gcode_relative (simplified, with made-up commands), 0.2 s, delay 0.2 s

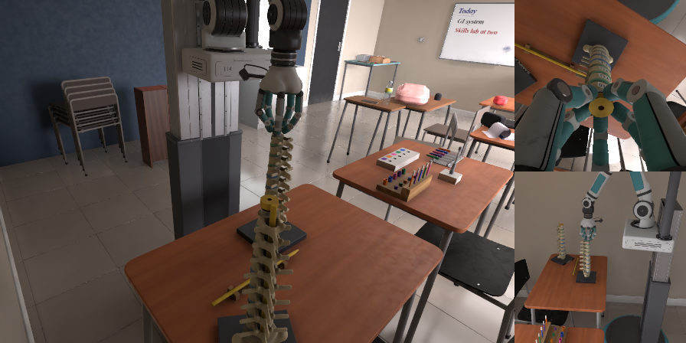R 420 -51 338, 0 0 -100, 35 94 0, 21, tips 0 -19 146, 18 -6 147, 11 16 147, -10 15 147, -16 -6 147. Base. Camera 985 -530 574, -72 54 -44, 58 81 5

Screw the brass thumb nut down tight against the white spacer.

G91 G1 X0.5 Y0.2 Z-0.5 A0.0 B0.0 C-22.0 S5.5
